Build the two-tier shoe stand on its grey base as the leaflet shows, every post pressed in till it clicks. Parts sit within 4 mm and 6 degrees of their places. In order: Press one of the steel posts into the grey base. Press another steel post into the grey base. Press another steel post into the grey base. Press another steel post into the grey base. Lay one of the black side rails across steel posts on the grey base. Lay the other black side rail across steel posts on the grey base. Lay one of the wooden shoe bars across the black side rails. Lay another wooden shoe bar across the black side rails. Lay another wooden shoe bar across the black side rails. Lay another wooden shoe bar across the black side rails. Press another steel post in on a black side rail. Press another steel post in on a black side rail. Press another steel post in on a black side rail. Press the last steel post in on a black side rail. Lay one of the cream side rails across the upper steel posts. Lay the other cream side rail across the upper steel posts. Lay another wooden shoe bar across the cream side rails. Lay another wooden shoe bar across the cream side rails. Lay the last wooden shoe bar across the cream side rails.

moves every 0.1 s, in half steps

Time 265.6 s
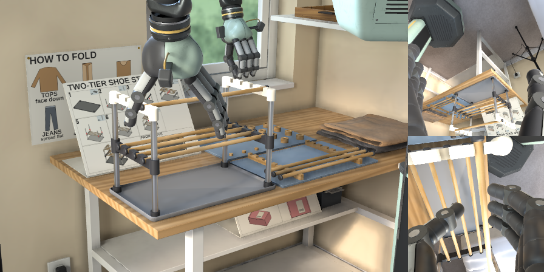C518 R526591673518597484553477418029t500476645i523523647m500523647r477523647e567483717 L488575485503597526401500514126t500576645i523426647m500426647r477426647e553487438

R561490580490496482500e553488506
R565492573492496485500e535448491
R577494571494498487500e531436483
R584500567495498491500
R590506559
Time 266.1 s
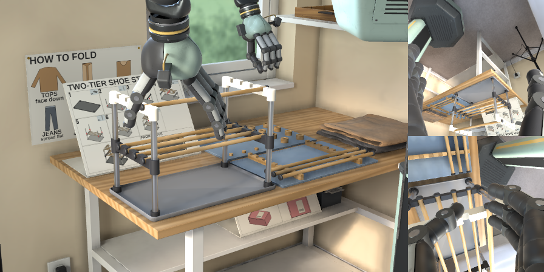C518 R546590692528593478552466422029t500476645i523523647m500523647r477523647e580473715 L488575485504597526401500514126t500576645i523426647m500426647r477426647e553487438

R598510552
R601516544501500504500
R603522537502502509500
R596534532502502509500
R587550532501500507500
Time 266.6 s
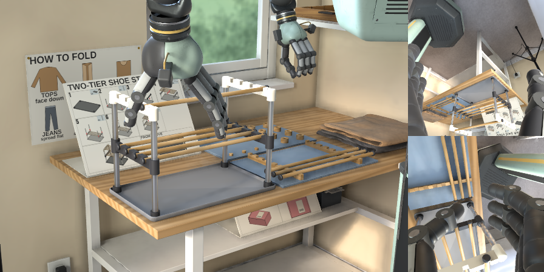C518 R572597703523595478553469421029t500476645i523523647m500523647r477523647e591462710 L489575485503597526401500514126t500576645i523426647m500426647r477426647e553487438

R570570534500500506500
R546586531
R531600529499500501500
R520604525496500501500
R516604524496500501500
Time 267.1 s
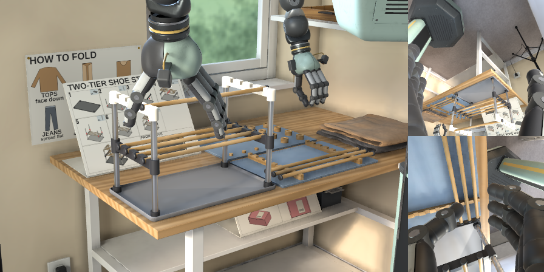C518 R582622711521595475554468422029t500476645i523523647m500523647r477523647e589479717 L488575485504597526401500514126t500576645i523426647m500426647r477426647e553487438

R514602522497500500500
R514602522497500500500
R514602522496500501500
R514598522496500501500
R513594521497500500500
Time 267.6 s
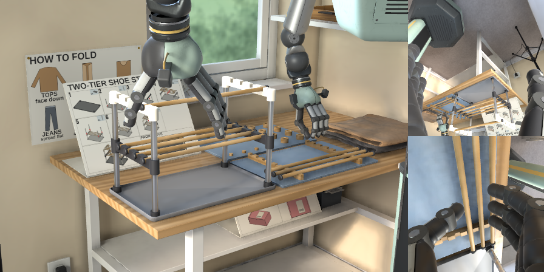C518 R586650717521593471553464424029t500476645i523523647m500523647r477523647e584506721 L488575485503597526401500514126t500576645i523426647m500426647r477426647e553487438

R509576516
R508554512500500500500
R505526506
R503508500
hold
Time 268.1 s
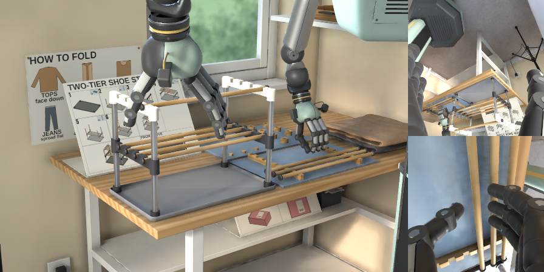C518 R587660719522593470553463424029t500476645i523523647m500523647r477523647e583519720 L488575485503597526401500514126t500576645i523426647m500426647r477426647e553487438

hold
R506514495i500499500m500499500r500499500
R511530488t500503500i500496500m500496500r500496500
R511534485t500504500i500495500m500495500r500495500
R509526489i500495500m500495500r500495500
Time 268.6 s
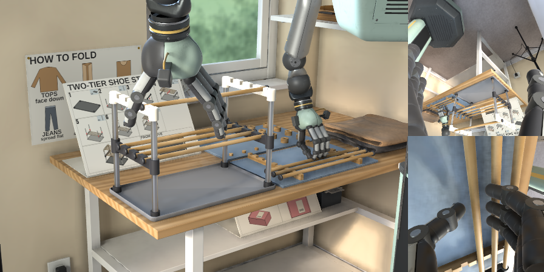C518 R588666717522593470553463424023t500478645i523519647m500519647r477519647e583524719 L488575485504597526401500514126t500576645i523426647m500426647r477426647e553487438

R506514495t500504500i500495500m500495500r500495500
Rt500504500i500495500m500495500r500495500
Rt500504500i500495500m500495500r500495500
Rt500504500i500495500m500495500r500495500
R501498499499500501500t500504500i500495500m500495500r500495500
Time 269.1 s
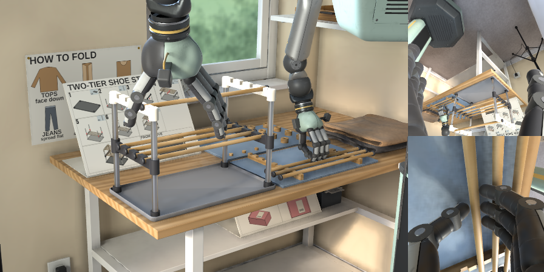C518 R589667717521593470553463424012t500483645i523513647m500512647r477513647e583526719 L488575485504597526401500514126t500576645i523426647m500426647r477426647e553487438

Rt500504500i500495500m500495500r500495500
R501498499500500500500t500502501i500495500m500495500r500494500
Rt500505499i500497499m500497499r500497499
R501496501t500517492i500491496m500491496r500491496
R501480501t500528484i500486493m500486493r500486493
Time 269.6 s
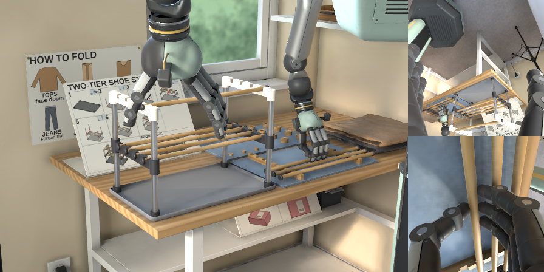C518 R589666717521593470554463424007t500485645i523509647m500509647r477509647e583526719 L488575485504597526401500514126t500576645i523426647m500426647r477426647e553487438

R500458500t500530482i500484492m500484492r500484492
R498430504501498501500t500530482i500483492m500483492r500483492
R495406507503496500500t500529483
R492392509503496500500
R491390508503496503500
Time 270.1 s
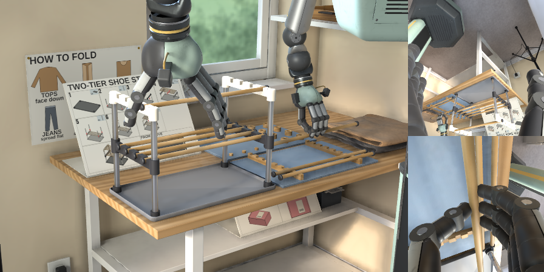C518 R587644719521594473556465425005t500486644i523509647m500509647r477509647e584505721 L488575485504597526401500514126t500576645i523426647m500426647r477426647e553487438

R492392509503496503500
R491390511503496500500e516398485
R492390509503496500500e520404480
R494390511501494501500
R494390511501494501500
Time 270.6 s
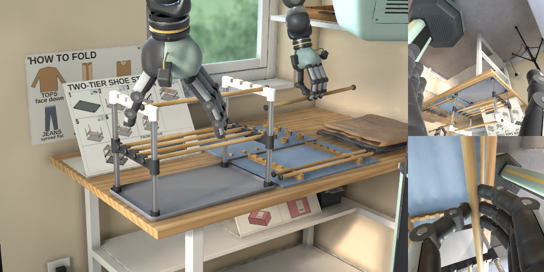C518 R584614722521595477560469426005t500486644i523509647m500509647r477509647e588477717 L488575485504597526401500514126t500576645i523426647m500426647r477426647e553487438

R492392509503496500500
R490392507503496500500
R483392502
R467404481
R451422458496504498500
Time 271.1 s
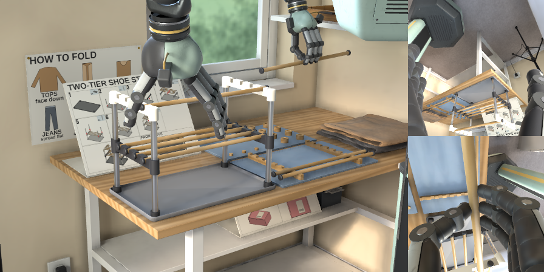C518 R578587720521595479561470427005t500486644i523509647m500509647r477509647e591455705 L488575485503597526401500514126t500576645i523426647m500426647r477426647e553487438

R438444440495508497500
R433462431492510497500
R429476427490510495500
R426484424492510497500
R425490422493510498500
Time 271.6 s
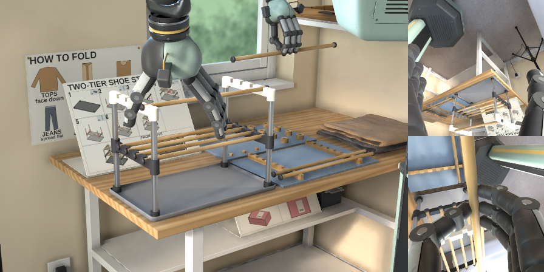C518 R558579701522593471554464424005t500486644i523509647m500509647r477509647e590452703 L488575485504597526401500514126t500576645i523426647m500426647r477426647e553487438

R425492425494508500500
R420494429497506500500
R416496433
R413500436503502503500
R410504438505500506500e440538516
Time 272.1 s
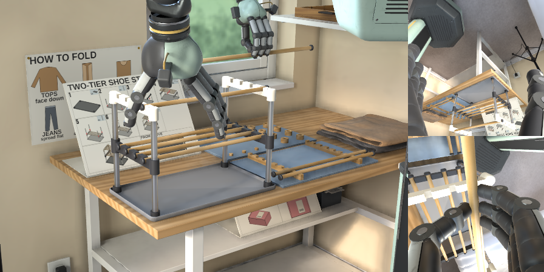C518 R535578682521593471551464422005t500486644i523509647m500509647r477509647e581461709 L488575485503597526401500514126t500576645i523426647m500426647r477426647e553487438

R410508444508498506500e424532508
R407508449511496506500e412522495
R405510454514494509500e402508477
R403514455515490511500e393494459
R403520455516490512500
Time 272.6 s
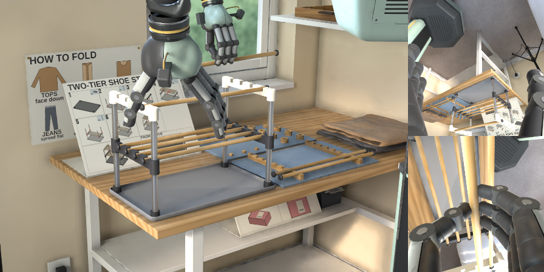C518 R509583670516597484558477422005t500486644i523509647m500509647r477509647e556464705 L488575485503597526401500514126t500576645i523426647m500426647r477426647e553487438

R408528451513492512500
R431542449509498510500
R455552452502504509500
R485546465497506505500t500528484r500482491
R505534482496506504500
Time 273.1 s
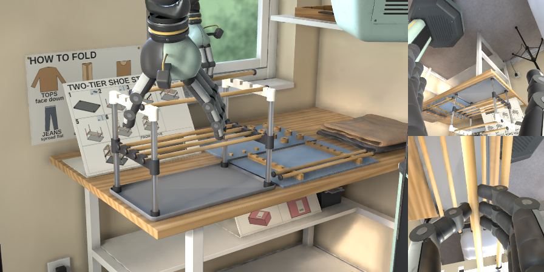C518 R495594658511599488558484420005t500486644i523509647m500509647r477509647e535469695 L488575485504597526401500514126t500576645i523426647m500426647r477426647e553488438

R510516493496504504500
hold
hold
hold
R503512500
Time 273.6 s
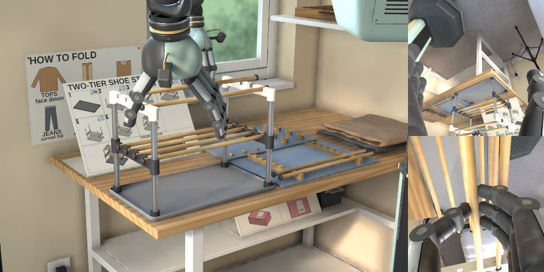C518 R496596657509599486557483420005t500486644i523509647m500509647r477509647e535470696 L488575485503597526401500514126t500576645i523426647m500426647r477426647e553488438

R504524502499500499500
R504528502
R503522500500500500500
R503512500
hold
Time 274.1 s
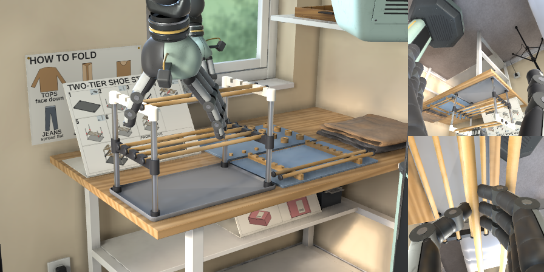C518 R496602657510598486557483420005t500486644i523509647m500509647r477509647e532474695 L488575485504597526401500514126t500576645i523426647m500426647r477426647e553488438

hold
hold
Rt500522489i500487494m500487494r500486494
Rt500508497i500495498m500495498r500495498
Rt500499500i500501500m500501500r500501500
hold
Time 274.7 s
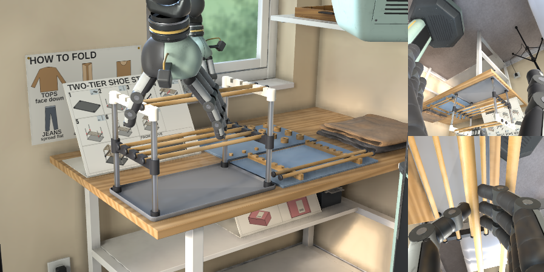C518 R496602657510599486557483420009t500485644i523511647m500511647r477511647e532474695 L488575485503597526401500514126t500576645i523426647m500426647r477426647e553488438

R504498502t500499500i500501500m500501500r500501500
R503496503
R500482503t500498500i500503500m500503500r500503500
R501464507t500493499i500508499m500508499r500508499
R515450514499500499500t500488500i500511499m500511499r500511499
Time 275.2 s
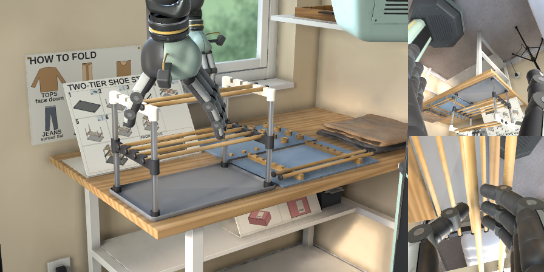C518 R496597658510598486557483420017t500481644i523515647m500515647r477515647e534472696 L488575485504597526401500514126t500576645i523426647m500426647r477426647e553488438

R534444520t500491501i500509500m500509500
R560454537499500499500t500496501
R582472550497500497500
R590488556496500496500t500501500
R594498558t500501500
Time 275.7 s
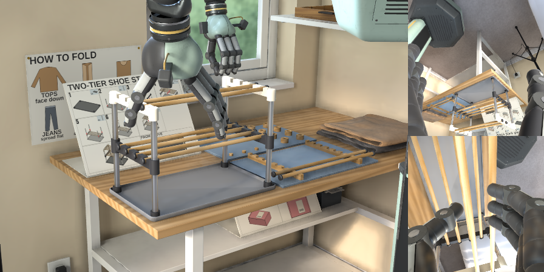C518 R515588670512598483556479420030t500475645i523522647m500522647r477523646e555469707 L488575485503597526401500514126t500576645i523426647m500426647r477426647e553488438

R594506558497500497500e591510536
R592508555497500497500e582494520
R593506553497500497500e572476503
R593504553e560462489
R596506554499500496500e549458483
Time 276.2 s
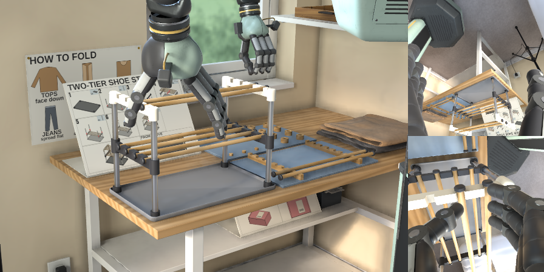C518 R539590684513597481556477420029t500475645i523522647m500522647r477523646e578465711 L488575485504597526401500514126t500576645i523426647m500426647r477426647e553487438

R596506556497500497500e542460481
R595506555497500497500
R593506556497500497500
R593508556
R593508556499500499500
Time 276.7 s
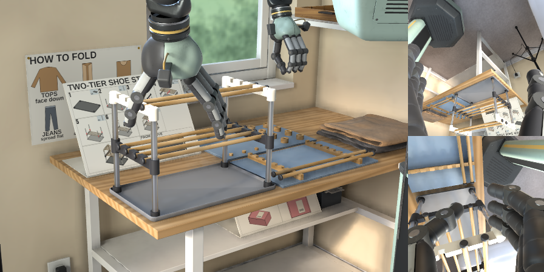C518 R565592699515596478555473421029t500475645i523522647m500522647r477523646e588456706 L488575485504597526401500514126t500576645i523426647m500426647r477426647e553487438

R593510553497500497500
R590516553497500497500
R588530550497500497500
R580548544497500497500
R559572533497500497500
